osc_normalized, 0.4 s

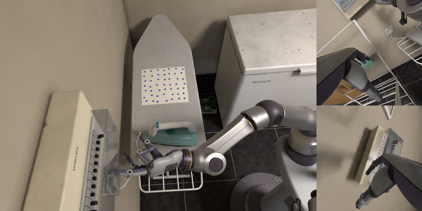R 795 -71 1290, 75 -66 4, 60 70 39, 106, tips 17 -12 136, 24 74 138, 6 156 123, -11 25 77. L 511 212 1185, 0 0 -100, -100 0 0, 106, tips 17 12 136, 28 -115 137, 6 -116 138, -18 -116 134. Camera 699 226 1973, -1 -55 -84, -99 12 -7

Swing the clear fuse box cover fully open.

[-0.168, 0.022, 0.178, 0.073, -0.024, 0.056, -1.00, 0.000, 0.000, 0.000, 0.000, 0.000, 0.000, 0.000, 0.035, -0.030, 0.000, 0.000, 0.000, 0.000, 0.000, 0.000, 0.000, 0.000, 0.000, -1.00, 0.000, 0.000, 0.000, 0.000, 0.000, 0.000, 0.000, 0.000, 0.000, 0.000, 0.000, 0.000]
